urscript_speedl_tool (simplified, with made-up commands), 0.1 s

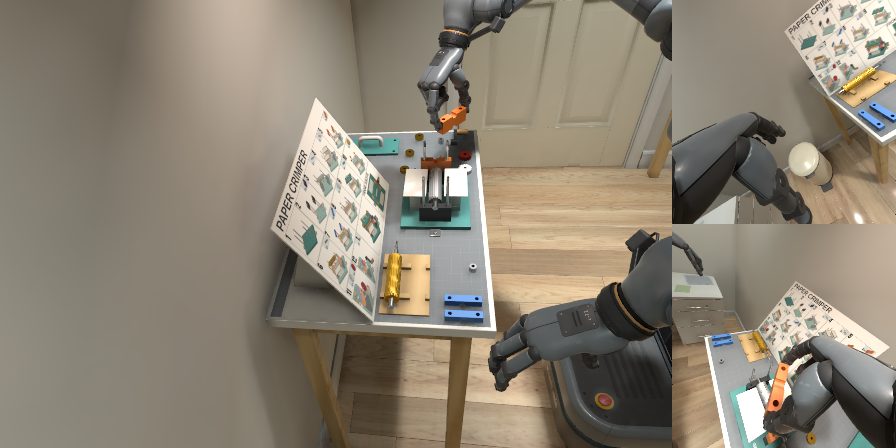R 165 577 897, 18 95 -25, -86 3 -51, 45, tips 16 5 123, 27 87 125, 6 45 63, -14 42 56. L 197 611 332, 0 100 0, 100 0 -9, 96, tips 17 13 122, 29 -106 123, 6 -107 125, -18 -107 121. Base. Camera 1609, -9 69 72, 99 14 0

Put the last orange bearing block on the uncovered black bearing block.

right: speedl(in_tool([0.096, 0.119, 0.048, -0.40, 0.00, 1.05]), a=5)
right: rq_move(177)
right: set_thumb([0.000, 0.000, 0.000])
right: set_index([0.000, 0.000, 0.000])
right: set_middle([0.000, 0.000, 0.000])
right: set_ring([0.000, 0.000, 0.000])
left: speedl(in_tool([0.000, 0.000, 0.000, 0.00, 0.00, 0.00]), a=5)
left: rq_move(0)
left: set_thumb([0.000, 0.000, 0.000])
left: set_index([0.000, 0.000, 0.000])
left: set_middle([0.000, 0.000, 0.000])
left: set_ring([0.000, 0.000, 0.000])
set_base([0.000, 0.000, 0.00])
